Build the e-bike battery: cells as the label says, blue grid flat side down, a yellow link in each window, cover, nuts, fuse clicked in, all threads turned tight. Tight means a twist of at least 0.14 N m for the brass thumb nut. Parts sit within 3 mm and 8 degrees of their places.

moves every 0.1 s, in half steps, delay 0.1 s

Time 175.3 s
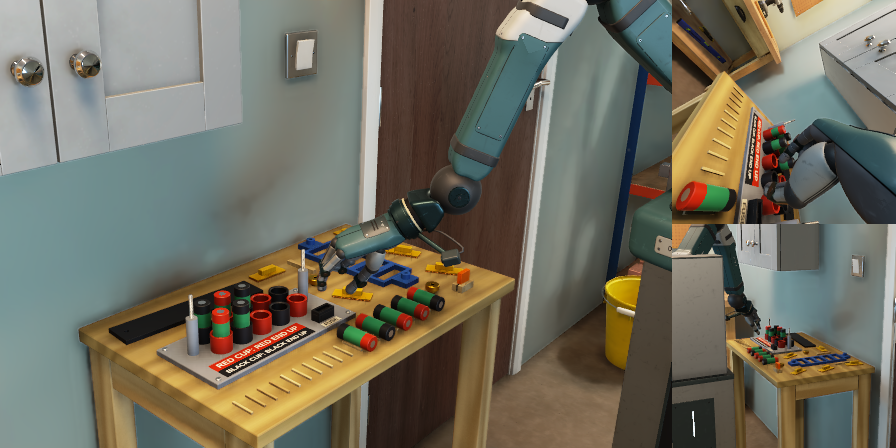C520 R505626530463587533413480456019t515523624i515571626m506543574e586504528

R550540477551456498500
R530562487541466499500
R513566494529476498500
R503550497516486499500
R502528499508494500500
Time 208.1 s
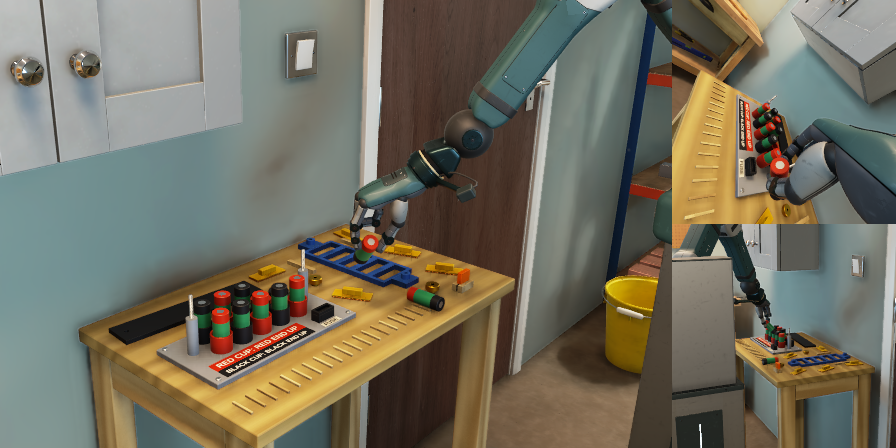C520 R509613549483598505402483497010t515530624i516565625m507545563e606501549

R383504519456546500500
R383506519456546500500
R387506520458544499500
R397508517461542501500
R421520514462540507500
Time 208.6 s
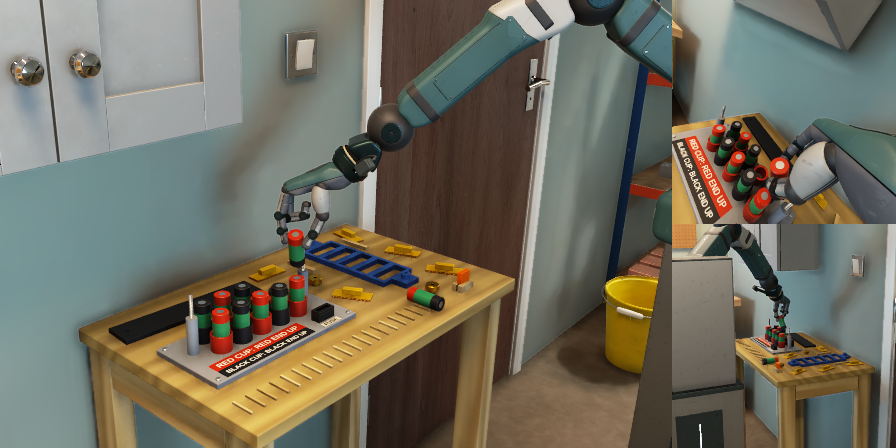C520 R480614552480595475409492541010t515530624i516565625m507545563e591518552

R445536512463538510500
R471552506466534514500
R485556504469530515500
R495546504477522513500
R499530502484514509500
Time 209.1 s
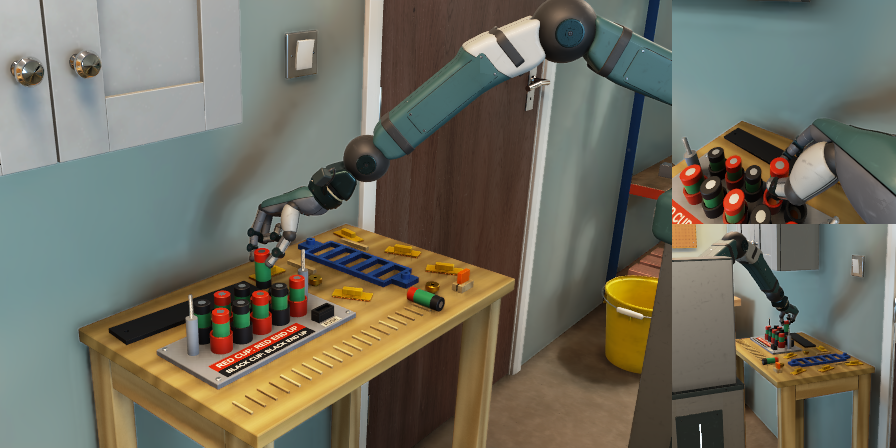C520 R471625553462582458425499566010t515530624i516565625m507545563e584530553

R501514502491508505500
hold
hold
R500500500
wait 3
R500506500502498499500
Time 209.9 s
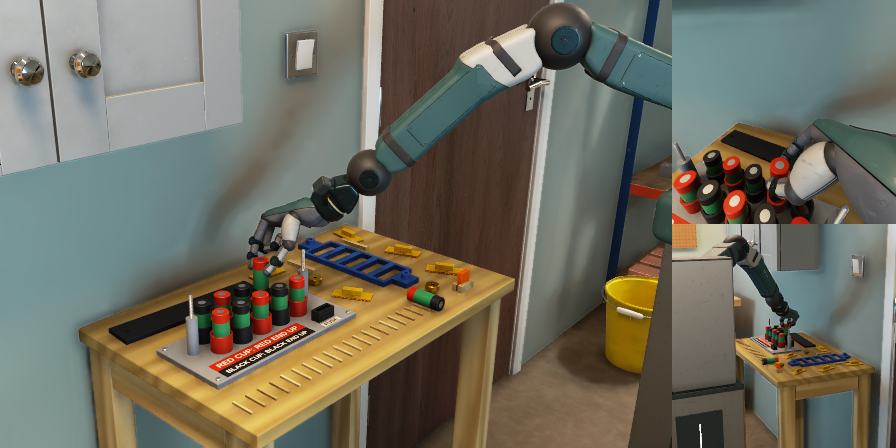C520 R470627553459580456427500569010t515530624i516565625m507545563e583531553

R498514499504496501500t502513496
R498520499504496501500
R499522498504496499500
R499516498512490490500
R497510497522478483500
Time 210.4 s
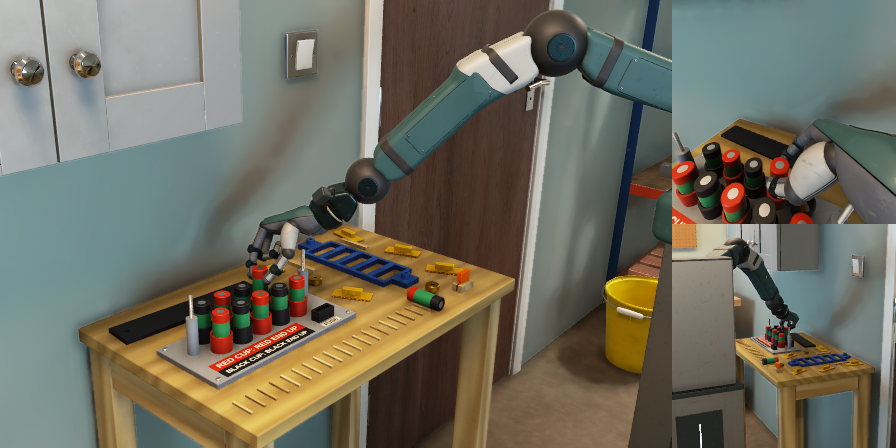C520 R470631553463583458424499565010t516530624i516565625m507545563e582535553

R493504498533466478500
R493504496539458476500
R495504495542452480500
R496506495541450484500
R498504494540450487500
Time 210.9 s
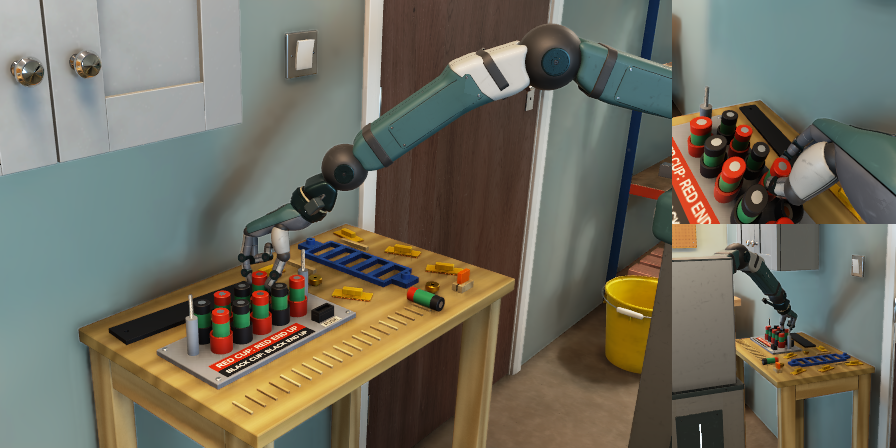C520 R470633553491598481405497532010t517530624i516565625m507545563e580540552

R498506494537454490500
R499504496526466495500
R499506498516478498500
hold
R500502500502496499500
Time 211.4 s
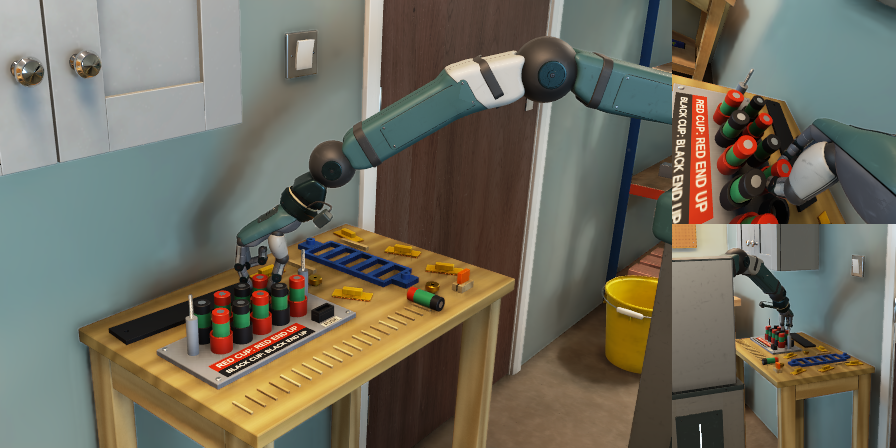C520 R470635552499600500400499505010t517530624i516564625m507545563e579544551

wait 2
R501500502500500500500t499510497i501490497
Rt500503499i501497499
Rt500499500i500501500
Rt500497500i500503500
Rt500497500i500503500
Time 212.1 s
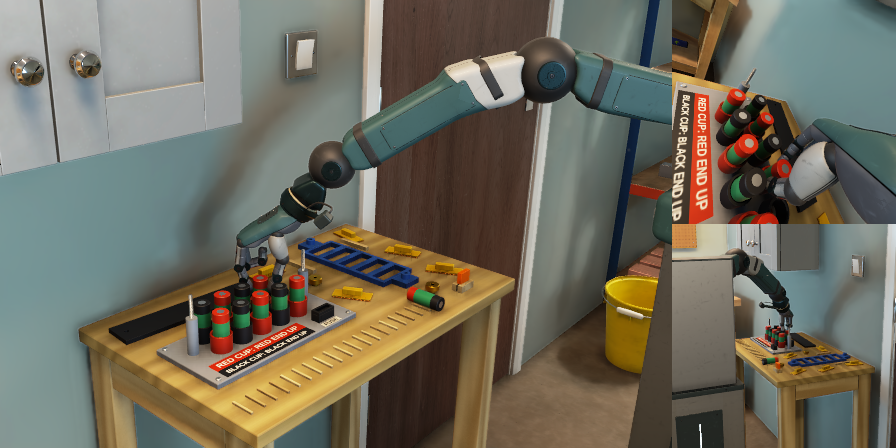C520 R470635552499600500400499505012t517528624i516566625m507545563e579544551

hold
R500496500m500499502
R500478500t499499500i500501500m500499506
R500456500502498501500t498498500m500498507
R502436499507492504500i499501500m500499507
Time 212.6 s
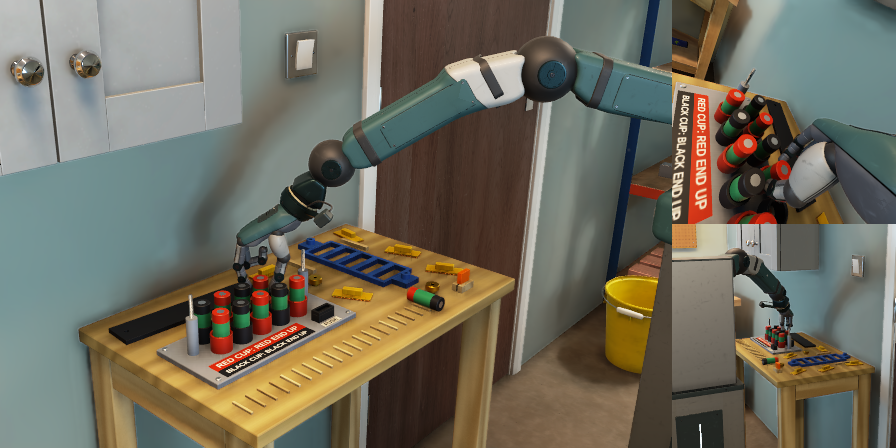C520 R470632552499600500400499505016t517525624i516569625m507544567e580541551

R508430498512484507500t499498500i499502500m500500505
R531440499520476511500m500500502
R561458503527470515500m500500502
R596478508532466518500m500501502
R618492512537466519500
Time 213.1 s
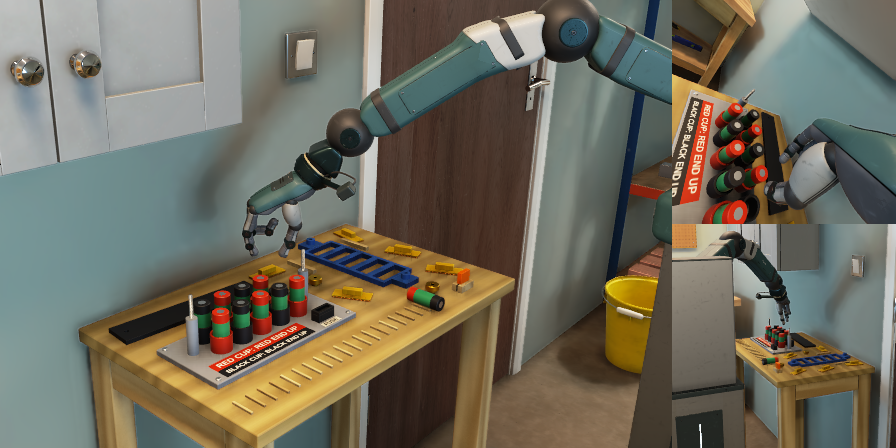C520 R478618553487598515402490485018t515523624i515571625m507543573e589520550

R629502513540466518500
R630506513542466517500
R631508515542468517500
R629508515542472517500
R630508517544472516500
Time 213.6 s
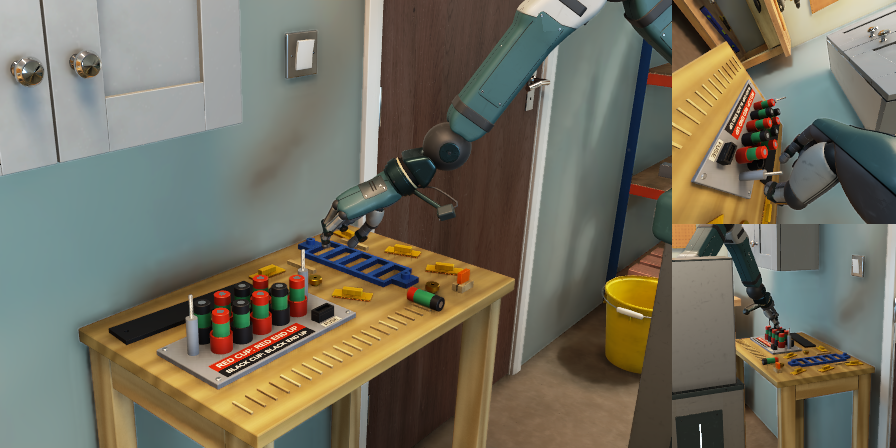C520 R510617557463583541414485452019t515523624i515571625m507544574e604502550

R627508516546474516500
R625512516546476516500
R619520516546480516500
R594546515539484514500
R561572510532488512500
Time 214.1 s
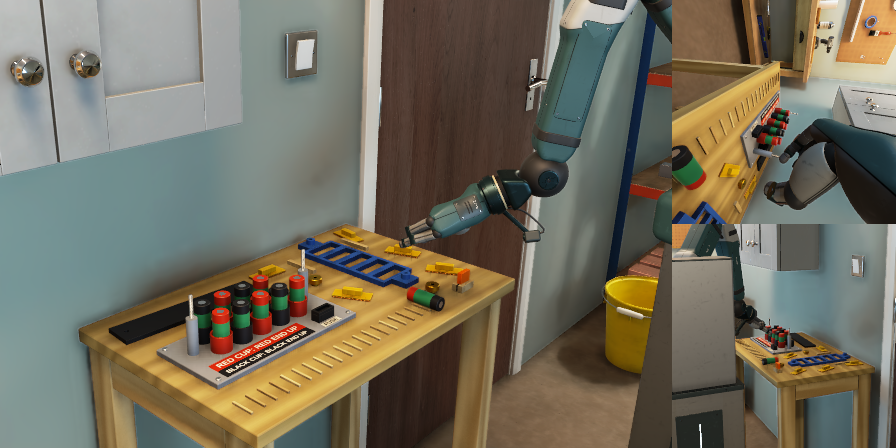C520 R540619561441555559428497431019t515523624i515571625m507544574e605502550

R529594506525490507500
R509596504518494505500
R502576501509496504500
R500548500505498503500
R500522500
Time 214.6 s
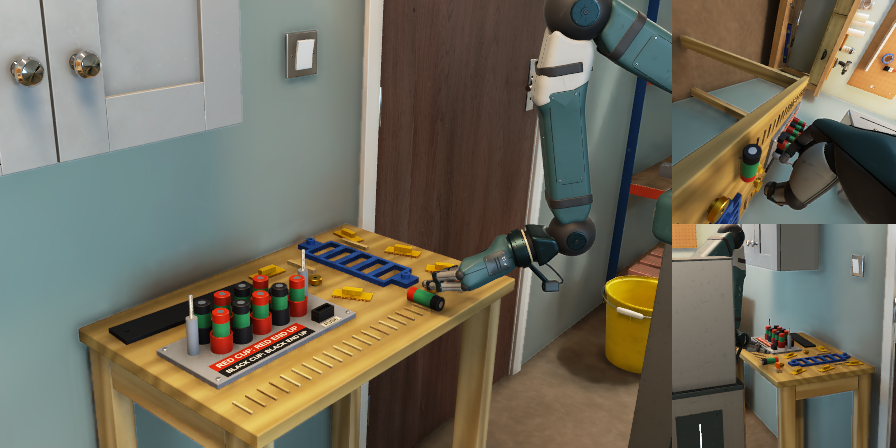C520 R546639562434541563432505426019t515523624i515571625m507544574e586525552

hold
hold
R500500500
hold
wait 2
R500518500
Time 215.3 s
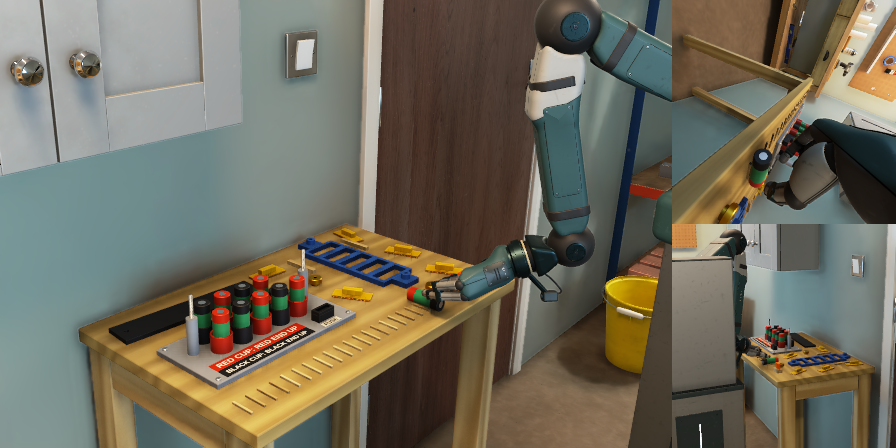C520 R546640562434540563433505426019t515523624i515571625m507544574e586526552

R500534500
R500538500501500498500
R500528500t500503500i500496500
R502514499500500500500
Ri500495500
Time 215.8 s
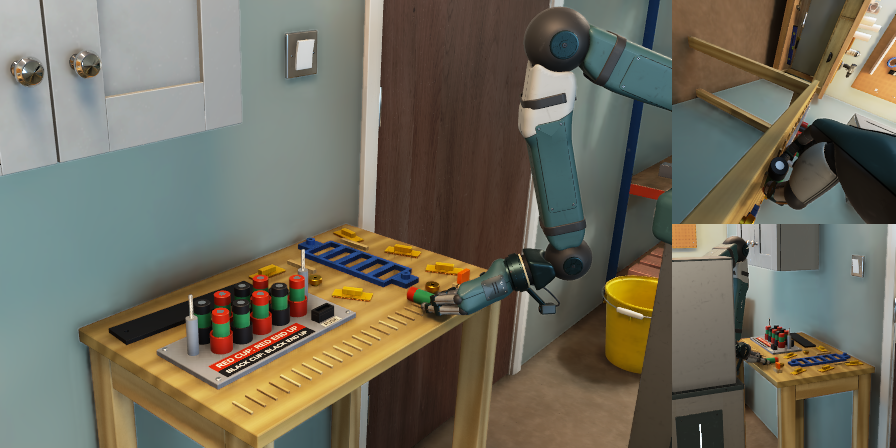C520 R546648562434540563433506426016t516525624i515569625m507544574e582534552

Rt499503500i500495500
Ri500495500
Rt500503501i500499500
Rt501501500i501497499
Rt501506499i501492498m500500498
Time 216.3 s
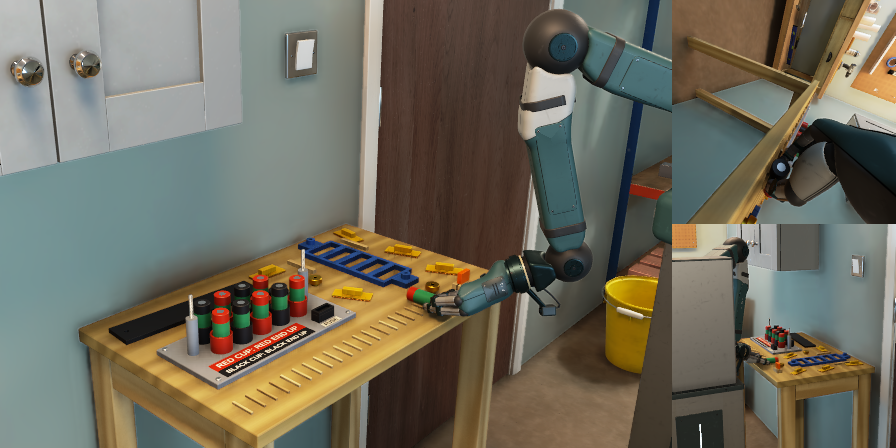C520 R546647562434540563433506426012t515527625i515566626m507544574e582534552

Rt501512497i502486496m500500497
Rt501513496i502486496m500500497
R498498499498500501500t501514496i502485496m500500497
R487488499489504499500m500500497
R474476497477510498500m500500497
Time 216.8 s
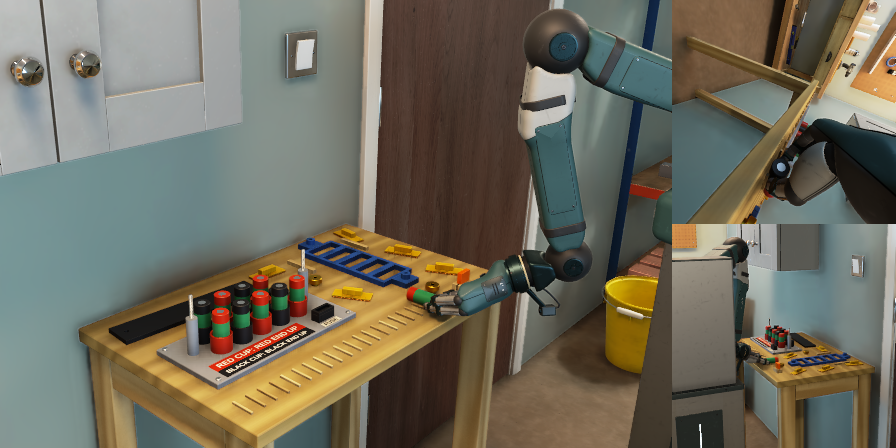C520 R545647562435542563432504427010t515528624i515563625m507544570e583532552

R462464498466514499500m500500497
R454456501461518501500
R446446507456520500500m500500497
R439438513456522498500
R431426520453524497500m500500497
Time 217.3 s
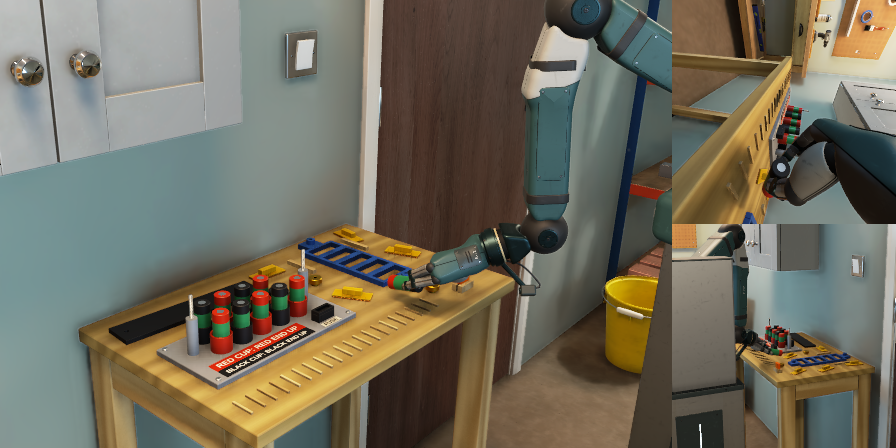C520 R533636563445563554421481442011t515528624i515563625m507544566e592517553

R422418524451528497500
R414420527448530498500
R407430524445532497500m499501498
R397450519441534496500
R388470515438534495500
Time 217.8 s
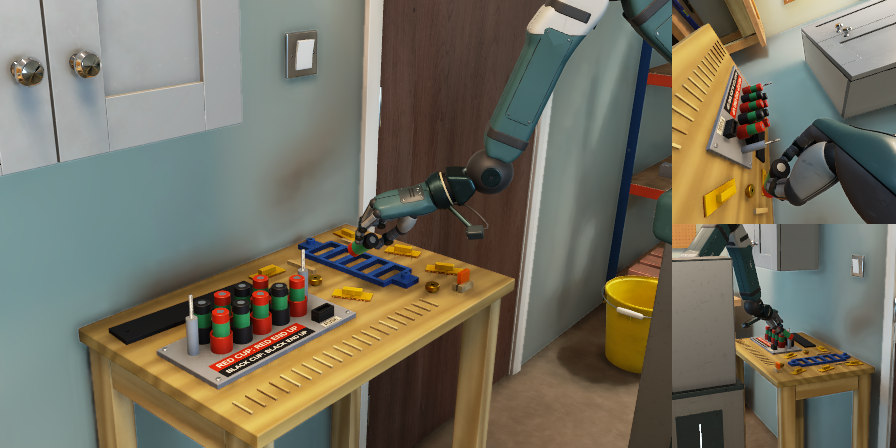C520 R510618568458585531409464479011t515528624i515563625m506545563e601506555

R385486512438536495500
R384492508438536495500
R390496507440538494500
R397500504444536493500
R423514493449534490500
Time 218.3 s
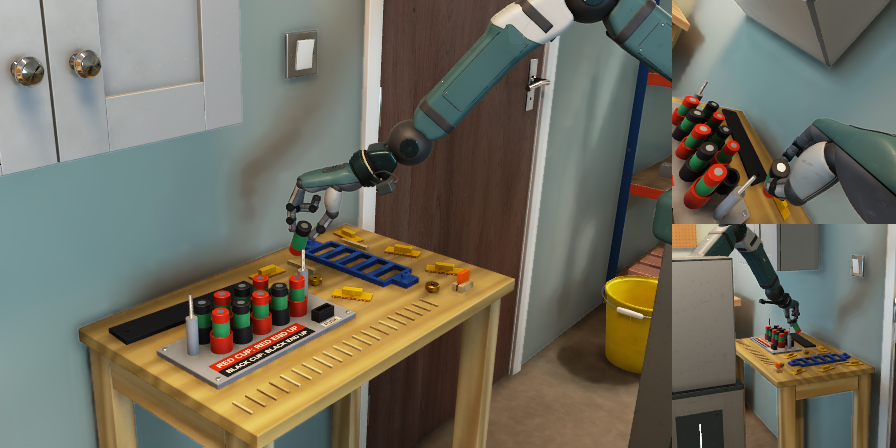C520 R482616569468595494409471529011t515528624i515563625m506545562e592518557

R453530480454530486500
R482542472462526484500
R499544469470522482500
R505534476479516485500
R505522482487510491500
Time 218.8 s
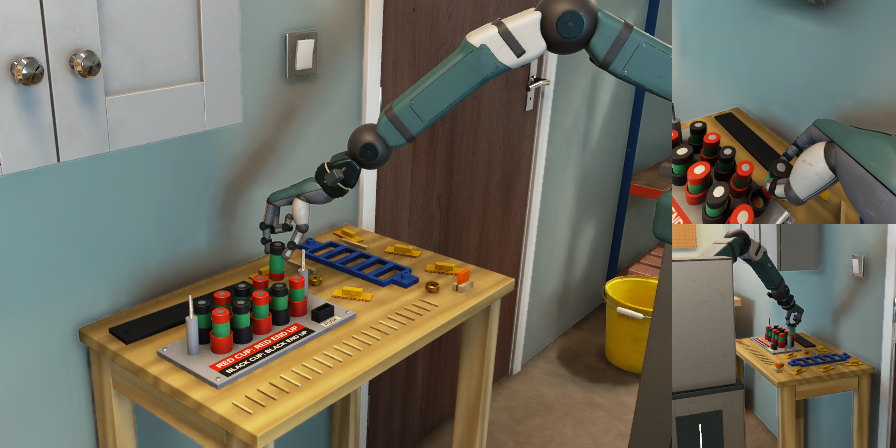C520 R477625562478593470416497554011t515528624i515563625m506545562e586527556

R504512491493506496500
R501504498498502499500
R500500500
hold
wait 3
R500506500
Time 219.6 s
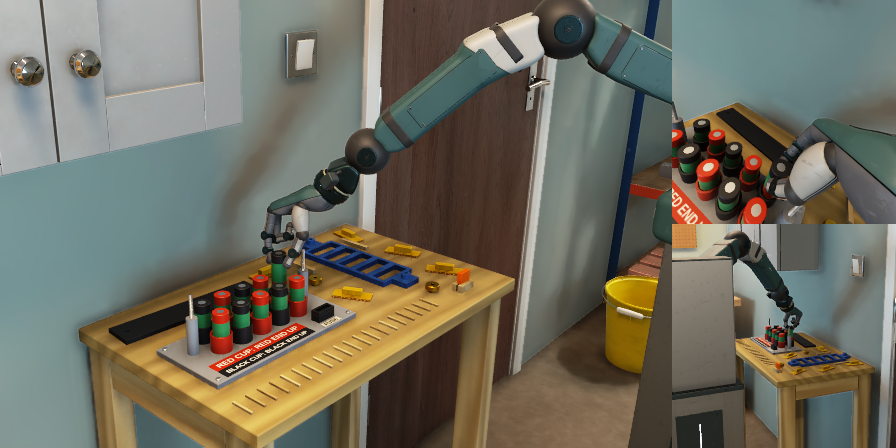C520 R477627561478592468417500556011t515528624i515563625m506545562e585528556

R498512501498502501500
R498518501
R498520501502498499500
R499518498511486495500
R497514497520474490500
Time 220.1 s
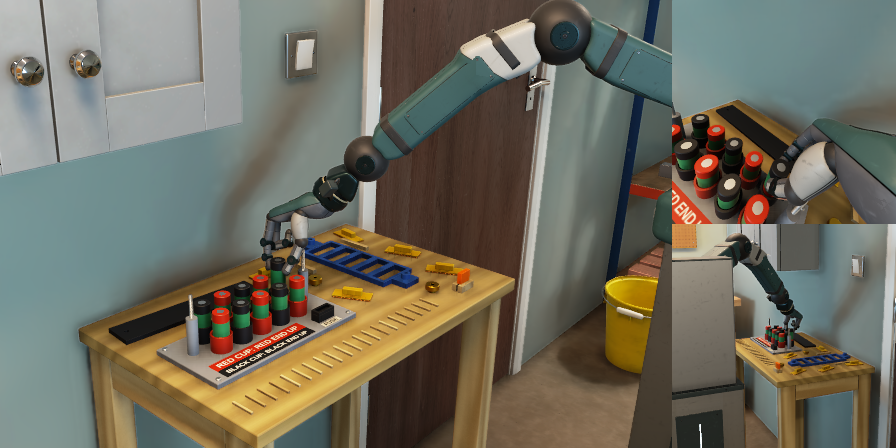C520 R477631561481593470415500553011t515528624i515563625m506545562e584531556

R496508495529462485500
R496508495535454486500
R496508495534452488500
R496508495531456491500
R499508496524468495500
